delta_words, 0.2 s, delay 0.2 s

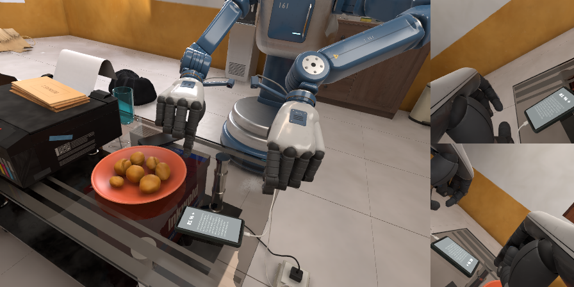R -41 335 497, -4 88 -48, -8 -48 -87, 0, tips 29 63 114, 24 68 177, 9 62 106, -14 57 94, -31 55 85. L 148 349 396, -11 98 -18, 24 20 95, 13, tips 24 -43 155, 24 -91 157, 9 -62 105, -14 -57 94, -30 -56 85. Camera 474, 5 53 85, 100 -9 0

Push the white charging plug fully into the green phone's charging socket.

done
